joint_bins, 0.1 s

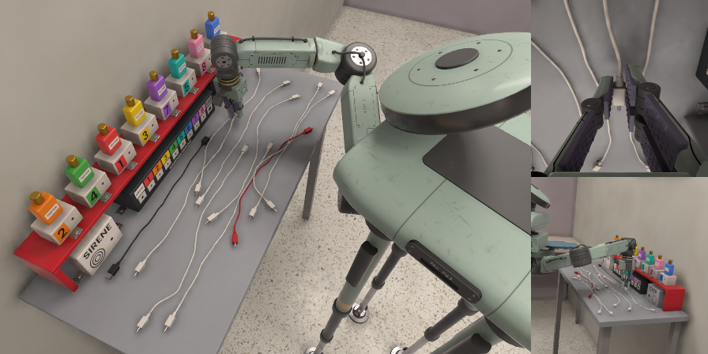R joints 49 111 -79 101 105 -101 126, 715 9 49, 5 -15 -99, 95 31 0, 13. Torso joints 600. Base. Camera -11 538 894, 45 -40 -80, -67 -74 0

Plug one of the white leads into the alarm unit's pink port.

129 128 130 129 128 129 114 1 128 128 128 128
